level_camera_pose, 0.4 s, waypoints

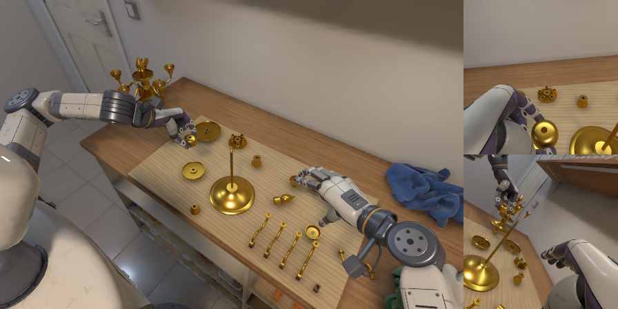R 180 513 322, -27 85 46, -43 -53 73, 96, tips 15 -12 123, 21 106 124, 4 106 125, -13 107 122, -28 104 102. L -131 520 538, 47 87 -16, -33 1 -94, 20, tips 14 -23 124, 15 -71 125, 7 -45 63, -10 -42 56, -22 -41 51. Base. Camera 1603, -1 74 67, 100 1 0
R545628330473585546457447573096t500500500i500500500m500500500r500500500l500500500 L467630385547587484467501406020t500500500i500500500m500500500r500500500l500500500 B500500500

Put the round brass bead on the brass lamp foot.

R545628330473584546457446573096 L486615376543587475449500414005t503484496i502515496l501501501
